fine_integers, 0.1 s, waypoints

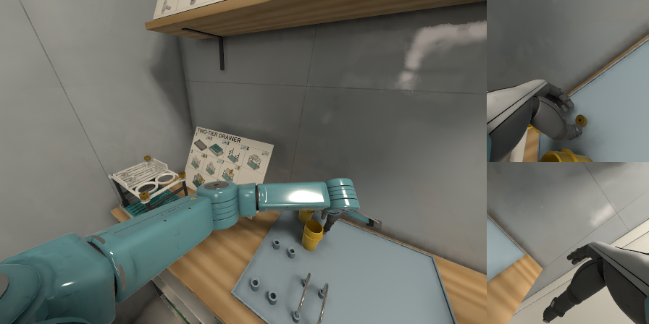R 522 -375 232, 33 -11 -94, 95 2 33, 96, tips 15 -12 123, 24 105 124, 6 106 125. L 656 28 62, 0 0 -100, -99 -15 0, 36, tips 15 -21 125, 24 -72 126, 7 -73 126. Base. Head 34 29. Camera 186 50 508, 73 48 -49, 55 -83 0
52211,-37500,23205,19907,19981,2241,9600,1510,-1202,12308,2400,10537,12436,616,10634,12532,65554,2753,6185,-23799,20467,-44,3631,1508,-2111,12454,2403,-7211,12552,676,-7272,12551,0,0,0,5882,5112

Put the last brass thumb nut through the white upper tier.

52244,-37465,23180,19886,19968,2229,9600,1500,-1198,12308,2322,10566,12424,621,10634,12532,65789,2837,2441,-23797,20470,-36,3759,1496,-2108,12454,2412,-7268,12553,679,-7263,12554,4,-12,-2,5830,5136
